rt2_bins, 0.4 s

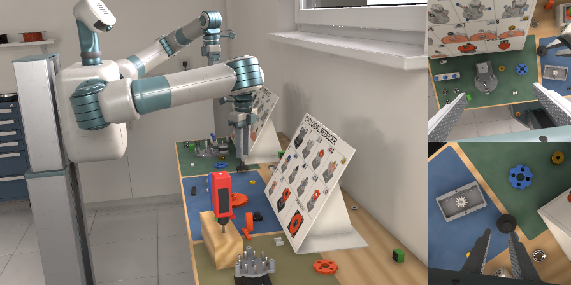R 546 99 83, -5 3 -100, 71 71 -1, 34. L 484 321 311, 0 0 -100, 1 -100 0, 128. Base. Camera 266 -1530 606, 10 96 -28, 99 -13 -6

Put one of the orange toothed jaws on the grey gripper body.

0 182 133 137 123 123 18 187 128 128 128 128 128 128 0 128 128 128
